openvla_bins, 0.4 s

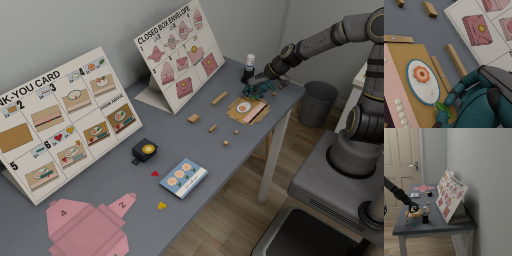R 233 -116 1200, 0 73 69, -98 -14 16, 4, tips 15 27 91, 16 48 91, 5 38 53. Base. Camera 765, 0 -73 -69

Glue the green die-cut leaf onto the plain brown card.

119 134 127 129 124 124 0 128 126 129 128 130 130 128 128 128 128 128 128
